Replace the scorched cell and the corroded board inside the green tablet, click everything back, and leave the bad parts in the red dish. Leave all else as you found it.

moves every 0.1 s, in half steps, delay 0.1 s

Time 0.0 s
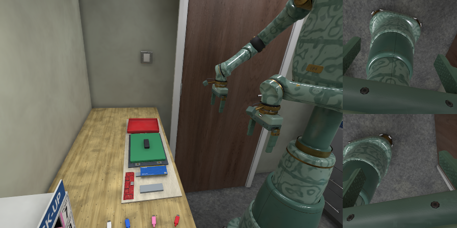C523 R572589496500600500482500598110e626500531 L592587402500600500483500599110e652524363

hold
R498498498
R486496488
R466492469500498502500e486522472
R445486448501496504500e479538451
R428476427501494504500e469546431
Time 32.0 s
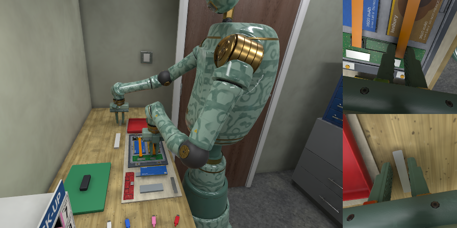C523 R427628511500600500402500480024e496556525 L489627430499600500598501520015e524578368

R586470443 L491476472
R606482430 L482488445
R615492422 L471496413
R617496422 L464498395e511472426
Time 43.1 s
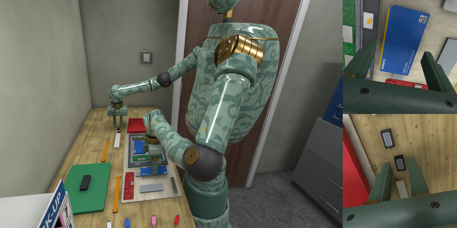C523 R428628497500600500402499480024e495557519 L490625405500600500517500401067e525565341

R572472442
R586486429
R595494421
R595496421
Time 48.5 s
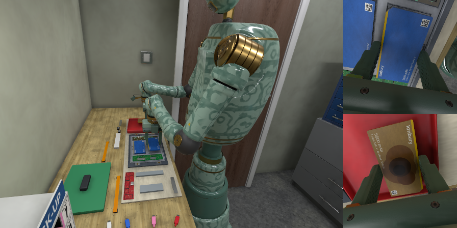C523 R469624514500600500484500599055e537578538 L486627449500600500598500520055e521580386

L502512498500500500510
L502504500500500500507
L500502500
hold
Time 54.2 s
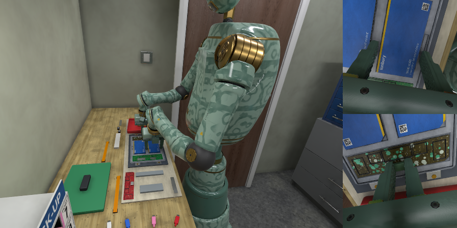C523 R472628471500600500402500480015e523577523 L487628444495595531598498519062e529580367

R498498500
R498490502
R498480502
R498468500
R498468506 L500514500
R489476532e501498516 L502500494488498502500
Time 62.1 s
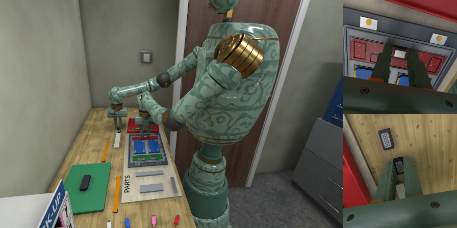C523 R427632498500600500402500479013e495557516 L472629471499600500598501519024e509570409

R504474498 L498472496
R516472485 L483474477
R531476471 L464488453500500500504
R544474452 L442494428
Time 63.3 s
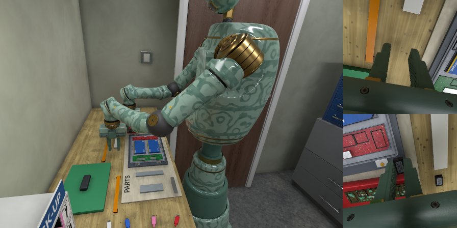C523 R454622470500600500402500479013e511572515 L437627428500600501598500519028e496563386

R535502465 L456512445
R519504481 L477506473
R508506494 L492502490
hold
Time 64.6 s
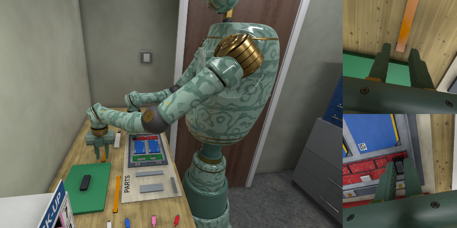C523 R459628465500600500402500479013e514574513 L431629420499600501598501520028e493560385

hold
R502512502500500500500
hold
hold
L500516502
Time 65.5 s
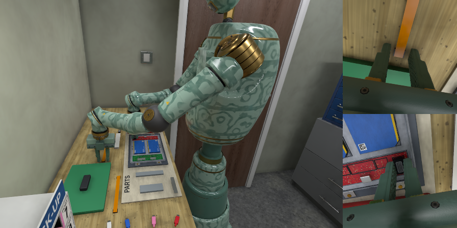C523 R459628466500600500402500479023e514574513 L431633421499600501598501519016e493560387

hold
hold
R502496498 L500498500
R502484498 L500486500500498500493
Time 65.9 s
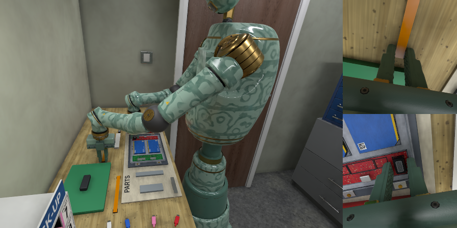C523 R459628466500600500402500479022e514574514 L431633421499600501598501519015e493560387

R498472502 L506474502
R479474519 L532468505
R459484535500500500504 L564470508
R436494554 L599472515
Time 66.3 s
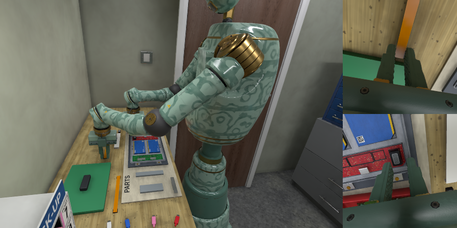C523 R456624468500600500402500479022e513573514 L435628421499600501598501520015e495562384

R422500567 L623472518
R416506573 L633480519
R418510571 L631490520
R432518558 L607498516
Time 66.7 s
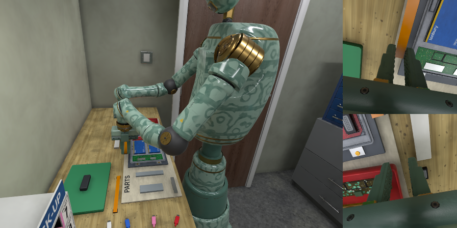C523 R440624481500600500402500479026e505567517 L459623425498600501598502520015e508571373

R449522542 L578502511
R473516521 L542504507
R490506508 L518506503
hold
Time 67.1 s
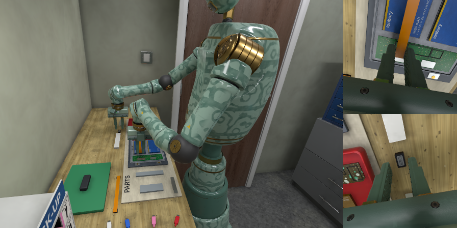C523 R431628489500600500402500479026e498560516 L473624427499600500598501520015e516575369

hold
L500500500
hold
L500502500
L500514500
L502524500500502500500
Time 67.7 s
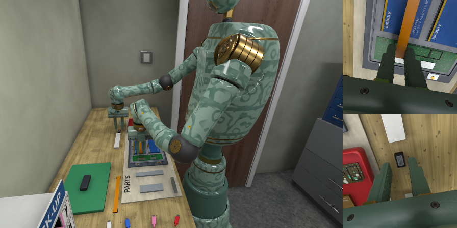C523 R431628489500600500402500479026e498561516 L473625427499600501598501520015e517575369

L502522502
L500512502500500500510
L500504500500500500504
hold
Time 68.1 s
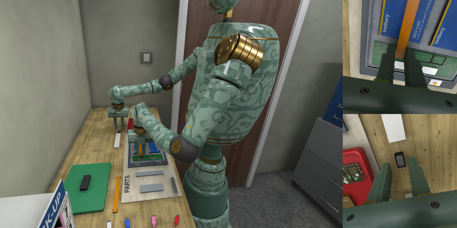C523 R431628489500600500402500479026e498561516 L473628427500600500598500520025e517576370

hold
hold
hold
L500490500
L500482506
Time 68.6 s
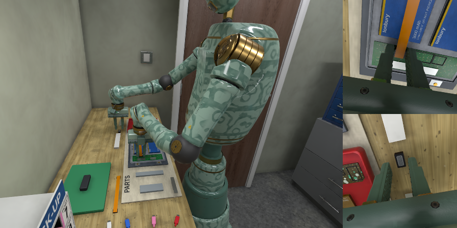C523 R431628489500600500402500479026e498561516 L473628427500600500598500519019e517576370

L493484536
L486492569500500500481
L483500585
L485504583
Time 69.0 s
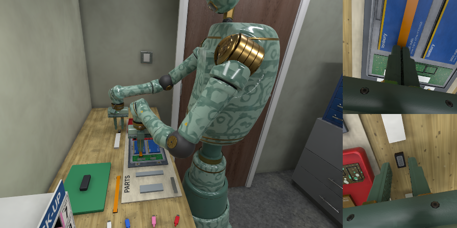C523 R431628489500600500402500479026e498561516 L471626439500600500598500520000e513575380

L490508552
L497510522
L500512504
L500512500
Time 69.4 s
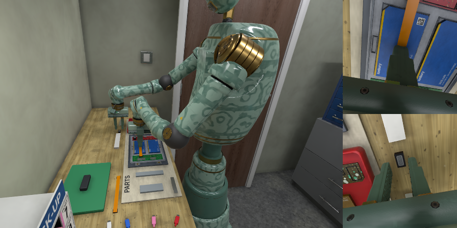C523 R431628489500600500402500479026e498561516 L469628446500600500598500519000e511575386

hold
hold
hold
R498516500
R498530500 L502508500
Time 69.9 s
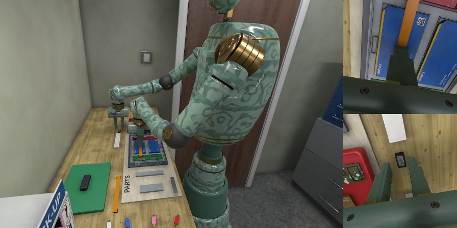C523 R432628489500600500402500479026e498561516 L469628446499600500598501519000e511575386

R498526500 L500496500
R498512500500500500482 L500484500
R500502500 L500482500500500500500
hold
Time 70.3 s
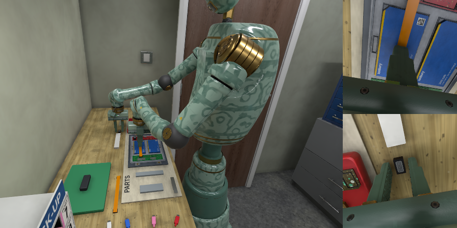C523 R431633489500600500402500479014e497560514 L469627446500600500598500519000e511575386

hold
R500496500 L500498494
R500486500500500500494 L499496466
R506472498 L498494430500500500528
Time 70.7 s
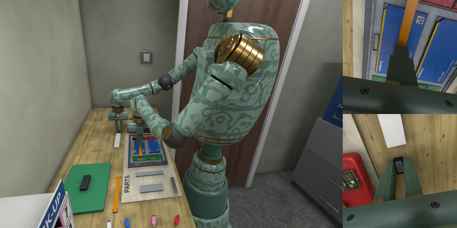C523 R431632489500600500402500479013e497560514 L469625446500600500598500519000e511574386

R534458489 L494494394
R565452478 L492494372e527496401
R599462471 L491496362
R621476464 L491498362
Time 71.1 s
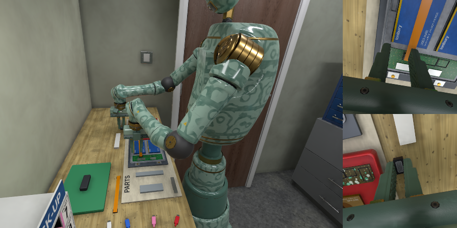C523 R440624486499600500402499479013e507568521 L468624423499600500598501519028e516574365

R633490459 L491502360
R635498457 L491504360
R637502457 L491508360500498500500
R631504460 L491512362e538468431
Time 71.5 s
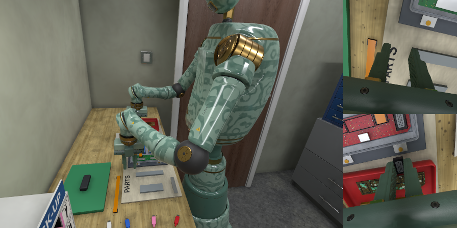C523 R466622478499600500402499479013e523577526 L466625394499600500598500519028e523567345

R607506464 L491514360e536468441
R579506473 L491516364
R544506487 L492514388
R516506495 L493510420
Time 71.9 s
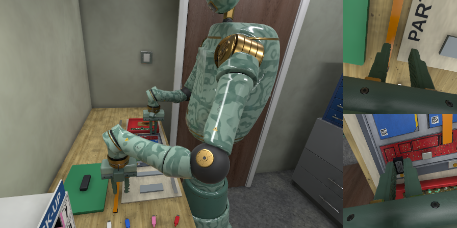C523 R486622471499600500402499479013e532580527 L464628365499600501598500520028e529560334

R502504500 L497504458
L500502486
hold
hold
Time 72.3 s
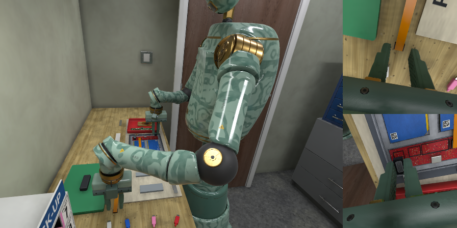C523 R487623471500600500402500479013e532580527 L463629357499600501598501520028e530559332

hold
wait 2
L500500502
hold
hold
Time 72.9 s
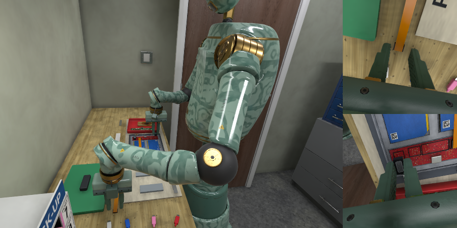C523 R487623471500600500402500479013e532580527 L463629358499600500598501520028e530559333

hold
R500514502500502500500
R500524502500504500500
R502524502
R502516502
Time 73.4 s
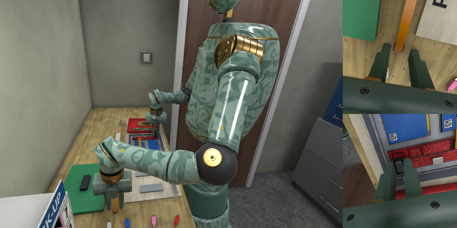C523 R487626471500600500402500481013e533580527 L463629358499600500598501520028e530559333

R502514500
R500512500
hold
hold
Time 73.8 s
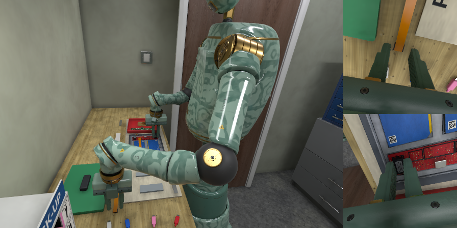C523 R487628471500600500402500481013e533580527 L463629358499600500598501520028e530559333

hold
L498516502
L498528502
R502504502 L498524502
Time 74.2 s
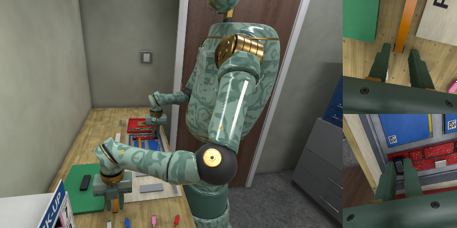C523 R487628471500600500402500481013e533580527 L463631358499600500598501520028e530560333

R502500502500500500510 L498510502500502500481
R502500502500500500509
L500500500
hold
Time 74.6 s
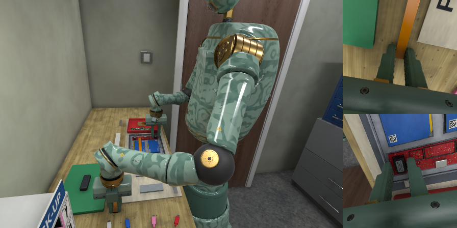C523 R487628472500600500402500481022e534580527 L463633358499600500598500519015e529561335

R500496498 L500498500
R498484498e504502494 L500486500498498500493
R494472502 L502472504
R475476519 L511466528500500500500
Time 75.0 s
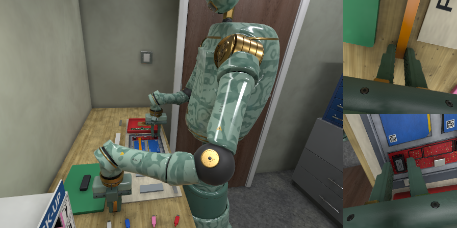C523 R487626471500600499402500481022e534581527 L463632358499600500598501520015e529561334

R445486538500500500504 L520468557
R416492559 L531476587
R394494572 L538484605e499526526
R389496576 L540488613e495534538
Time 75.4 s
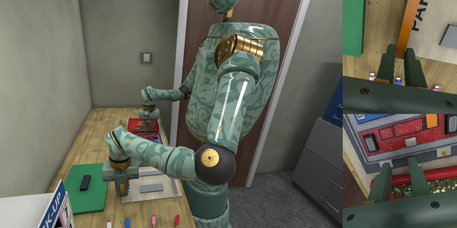C523 R471623482500600500402500481026e525576530 L468626374499600500598501520015e530562336

R387498576 L542490615
R389502576500498502500 L542490615
R387506576 L542490615
R387506576 L540492615
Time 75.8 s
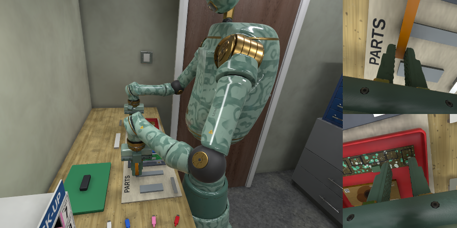C523 R450624496501600499402500480026e515571532 L476624395499600500598501520015e528567343

R388506574 L540496615e486538573
R408514561 L542498615e491538580
R433522544 L542500611e493534582
R467516523 L533502591
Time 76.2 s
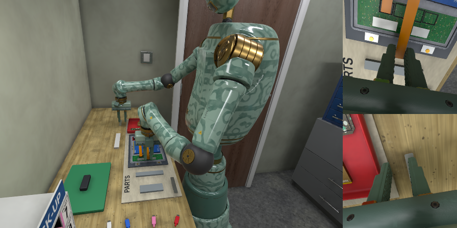C523 R430626510501600499402501480026e501560527 L484623419499600500598501520015e525575357

R488506508 L524502567
L513502536
L506504512
L502504500
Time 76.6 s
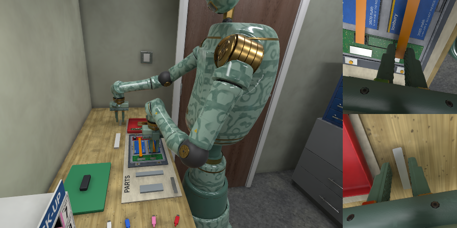C523 R427628511500600499402500480026e497557525 L489624431499600500598501520015e524579369

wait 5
L500500498
hold
hold
hold
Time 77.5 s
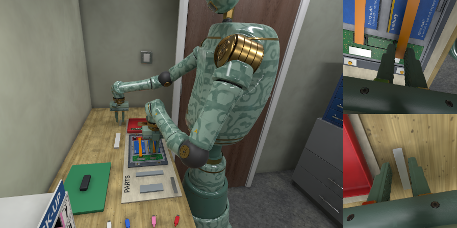C523 R427628511500600500402500480026e497557525 L489624430500600500598500520015e524579368

L500512500
L500524500
L502522500
L502512500500500500510
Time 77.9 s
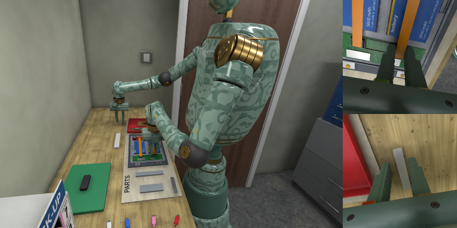C523 R427628511500600500402500480026e497557525 L488628430500600500598500520015e525579368

L502504500500500500504
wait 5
L502500500
hold
hold
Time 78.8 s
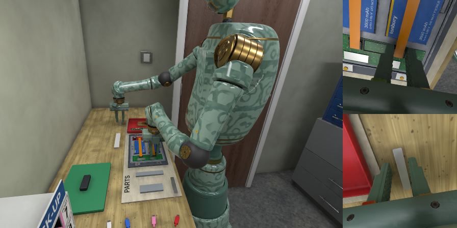C523 R427628511500600500402500480026e497557525 L489629430500600500598500520019e525579368

hold
L500490500
L498482506
L491484536
L486492569500500500481
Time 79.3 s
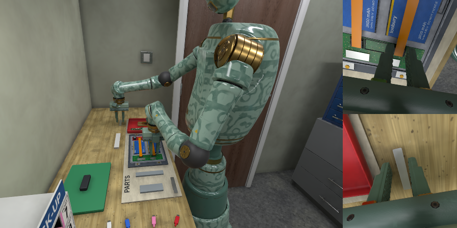C523 R427628511500600500402500480026e497557525 L488626431500600500598500520019e525579368

L483500587
L485504581
L490508552
L497510522
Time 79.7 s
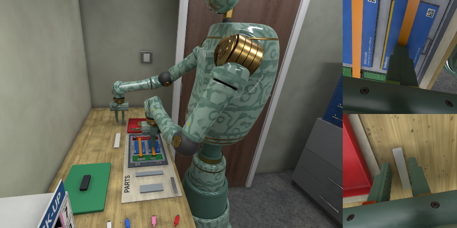C523 R427628512500600500402500480026e497557525 L485627448500600499598500520000e520579383

L500512504
L502512500
L502512500
hold
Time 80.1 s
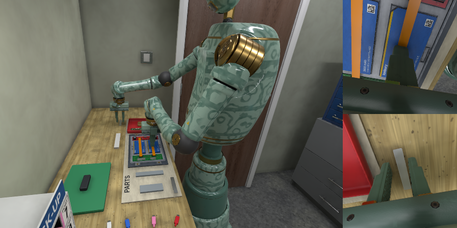C523 R427627511500600500402500480026e497557525 L485628449499600500598501520000e519579386

hold
R498516502
R498530502 L502508500
R498526500 L502496500
R500512500500500500482 L502482500
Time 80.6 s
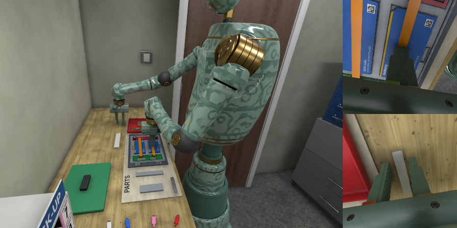C523 R427632512500600500402500480026e496557522 L485628449500600500598500520000e519579386

L502480500
hold
hold
R500496500 L502500496
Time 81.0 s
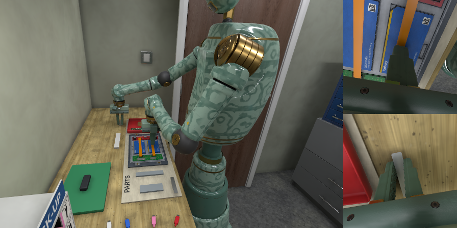C523 R427632512500600500402500480013e496557522 L485625449500600500598500520000e519579386

R500486500 L513496472
R504472496500502500500 L528492443500500500526
R521460477500520500500 L541490413e543506416
R541454457500542500500 L548492392e552498396
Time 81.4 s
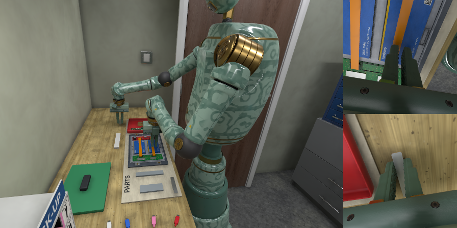C523 R427629511500600500402500482013e496557524 L488624441499600500598501520021e521580380

R560464436500562500500 L552494382500500500500e556488386
R573478419500578498500 L552498382
R581490413500584498500 L552504382
R581494411500586498500 L552508380
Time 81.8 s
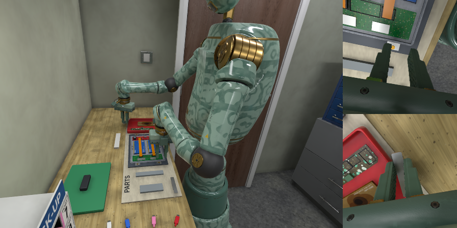C523 R442622495499600500406499535013e509569524 L500624415499600501598501520026e536575351

R581498409500588498500e558548446 L554512380
R581500409500588498500e560546434 L552514386
R581500411500586500500e564540428 L541514407
R577502415500582500500 L530510433
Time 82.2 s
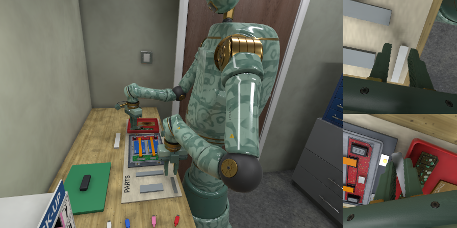C523 R458622477499600500444499583013e521578512 L510626392499600500598501520026e547561330

R564502430500570498500 L517506463
R546504450498550498500
R525504473500528500500
R508506490500510500500
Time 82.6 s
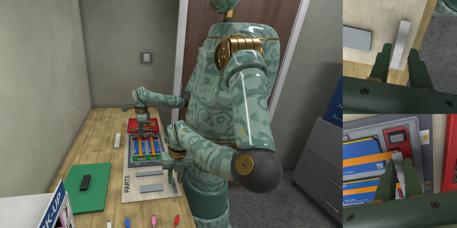C523 R468622466500600500478500597013e530581503 L512627387499600500598501520026e549556326

R500504498
hold
hold
R502512502
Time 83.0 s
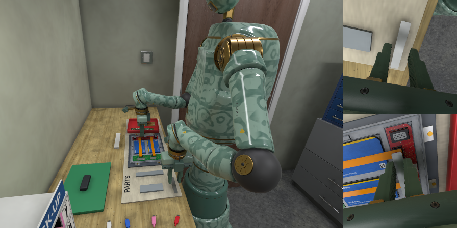C523 R468623465500600500479500598013e530582502 L512627387499600500598501520026e549556326

R502524502
R502524502
R500516500
R500514500
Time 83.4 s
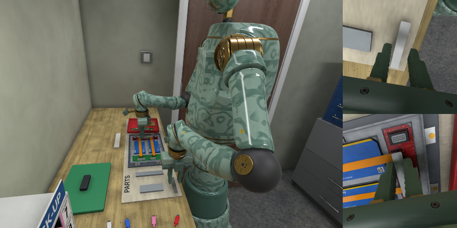C523 R469627465500600500479500598013e530582504 L512627387499600500598501520026e549556326

R500512500
R502512500
hold
hold
R502504500
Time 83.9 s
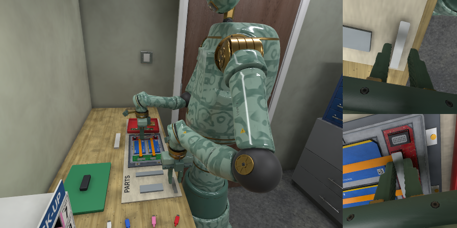C523 R468628465500600500479500598013e530582504 L512627387499600500598501520026e549556326

R502498500
R502496500
R500496500500500500510
R500498500500500500508
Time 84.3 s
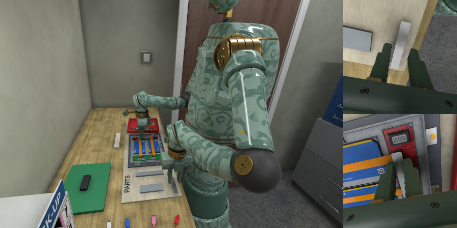C523 R469627465500600500479500598023e530582503 L512627387499600500598501520026e549556326

hold
hold
R502498502
R502490502
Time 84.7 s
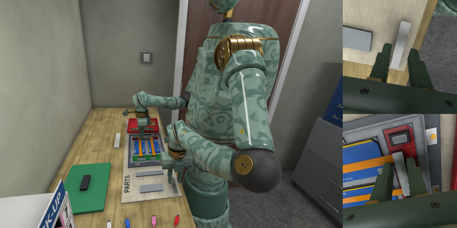C523 R469627465500600500479500598021e530582503 L512627387499600500598501520026e549556326

R502484502
R508488502
R516494501500500500479
R522500503
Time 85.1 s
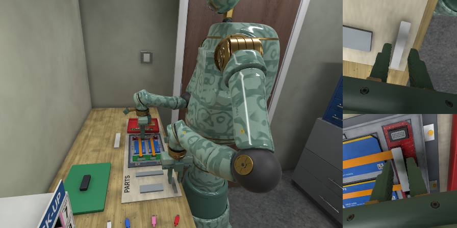C523 R470625466500600500479500598018e531582503 L512627387499600500598501520026e549556326

R522506505
R514510504
R506512502
R502514500
